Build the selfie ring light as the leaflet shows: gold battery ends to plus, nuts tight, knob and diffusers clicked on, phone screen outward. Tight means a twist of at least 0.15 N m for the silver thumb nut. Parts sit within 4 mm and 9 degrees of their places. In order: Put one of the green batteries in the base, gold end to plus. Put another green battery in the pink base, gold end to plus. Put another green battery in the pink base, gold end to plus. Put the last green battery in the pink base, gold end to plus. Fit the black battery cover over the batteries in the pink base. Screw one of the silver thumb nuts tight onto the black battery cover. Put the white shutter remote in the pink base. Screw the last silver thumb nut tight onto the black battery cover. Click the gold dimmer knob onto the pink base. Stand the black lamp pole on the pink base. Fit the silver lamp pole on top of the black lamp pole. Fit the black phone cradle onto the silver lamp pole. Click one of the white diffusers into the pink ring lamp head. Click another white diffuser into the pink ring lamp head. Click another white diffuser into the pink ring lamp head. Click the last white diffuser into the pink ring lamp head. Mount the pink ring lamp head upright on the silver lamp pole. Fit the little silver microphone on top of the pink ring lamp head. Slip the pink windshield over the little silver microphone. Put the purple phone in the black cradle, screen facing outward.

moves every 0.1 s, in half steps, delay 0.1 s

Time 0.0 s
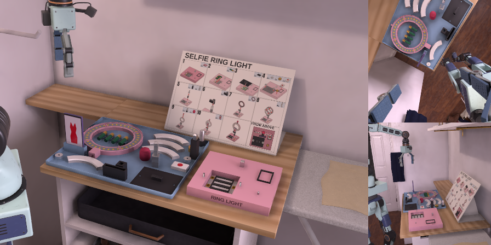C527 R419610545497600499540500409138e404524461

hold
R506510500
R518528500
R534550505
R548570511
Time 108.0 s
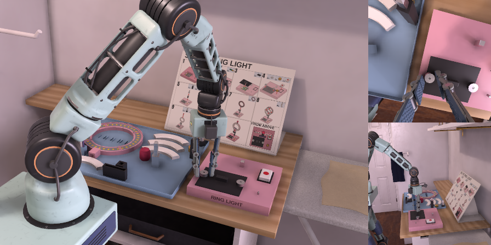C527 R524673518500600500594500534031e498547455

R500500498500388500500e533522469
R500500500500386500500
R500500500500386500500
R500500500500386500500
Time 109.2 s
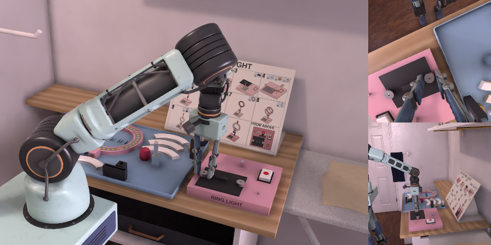C527 R524674518500600500408500540027e515563440

hold
R498502500500500500500
hold
R498502500500506500500
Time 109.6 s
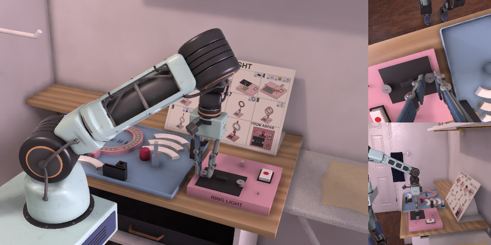C527 R524674518500600500407500537023e515563439

R498502500500532500500
R498502500500564500500
R498502500500588500500
R498502500500604500500
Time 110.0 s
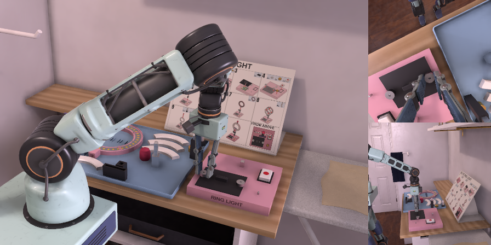C527 R524674518500600500424500565023e512559442

R498502500500610502500
R498502500500612502500e475476523
R498502500500612500500
R498500500500610500500
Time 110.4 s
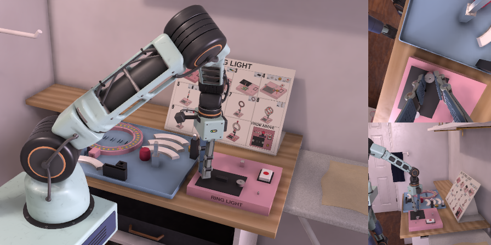C527 R524674518500600500496500600023e506553447

R498500502500610500500
R498500502500612500500
R498500502500612500500e475482527
R498500502500610500500
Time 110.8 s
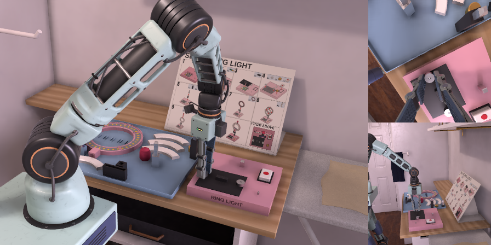C527 R524674517500600500571500570023e500548453

R498500502500610500500
R498500502500610500500
R500500502500610500500
R500500502500612500500
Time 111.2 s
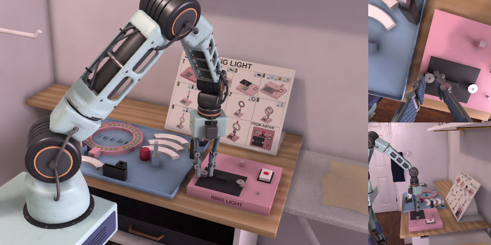C527 R524674517500600500600500495023e494544460

R500500502500610500500
R500500502500610500500e480494520
R500500502500610500500
R500500502502610500500
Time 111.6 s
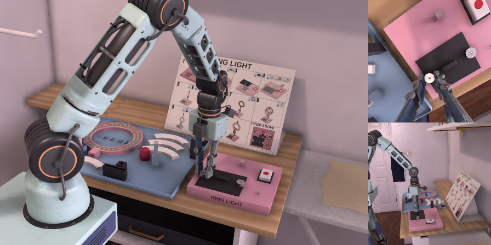C527 R524674518500600500563500423023e489543465

R500500502502610500500
R500500500500612500500
R500500500500612500500
R500500500500612500500
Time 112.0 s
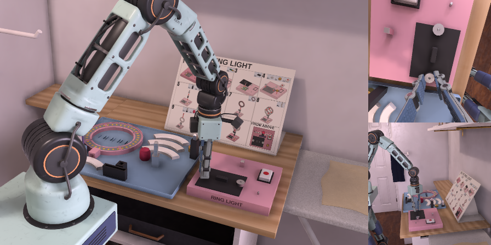C527 R524674518500600500485500401023e483542470

R500500500500610500500
R500500500500610500500e482498520
R500500500500610500500
R500500500500610500500
